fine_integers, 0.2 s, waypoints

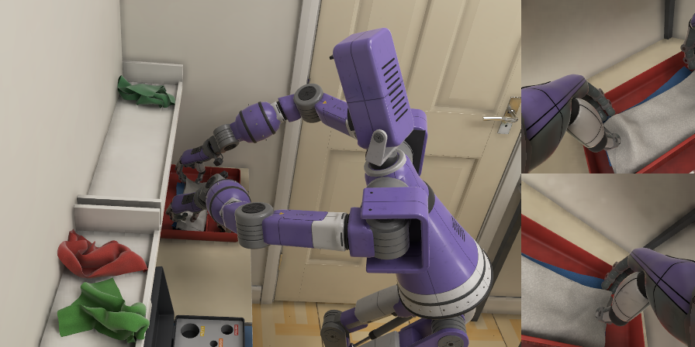R 669 -328 50, 4 -9 -100, 100 0 4, 31, tips 15 24 124, 23 70 125, 6 70 125, -10 40 66. L 631 -133 49, 5 -26 -97, -100 -7 -3, 30, tips 15 -24 124, 24 -69 126, 6 -70 126, -10 -40 66. Base. Camera 242 1267 1305, 10 -80 -59, -98 -19 9
66931,-32775,4970,21575,21627,-547,3063,1527,2391,12431,2345,6951,12523,644,6958,12519,-982,4033,6579,63129,-13339,4914,21739,-20259,3202,3032,1518,-2421,12446,2365,-6923,12560,595,-6982,12554,-991,-4013,6566,0,0,0

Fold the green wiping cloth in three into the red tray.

67333,-32693,5370,21579,21630,-552,3052,1467,2326,12471,2341,6945,12525,592,6953,12476,-979,4041,6522,63439,-13293,5312,21758,-20277,3136,3038,1514,-2433,12446,2388,-6955,12587,598,-6975,12557,-990,-3984,6586,5,-15,1
